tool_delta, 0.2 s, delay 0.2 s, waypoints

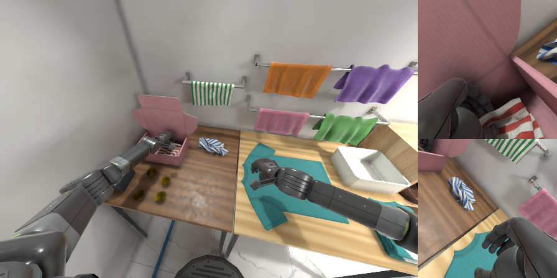R 200 533 341, -3 98 17, -14 -17 97, 32, tips 15 23 125, 21 70 125, 4 70 125, -13 71 121, -27 72 109. L -233 640 643, 7 94 33, -19 34 -92, 18, tips 15 -30 124, 21 -62 125, 4 -64 125, -12 -62 122, -27 -65 109. Base. Head 8 42. Camera 1435, 0 68 73, 100 0 0

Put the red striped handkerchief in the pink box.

R500500500501500501501t500500500i500499500m500499500r500500500l500500500 L501499496499500500502t500500500i500499501m500498500r500499500l500500500 B501501500
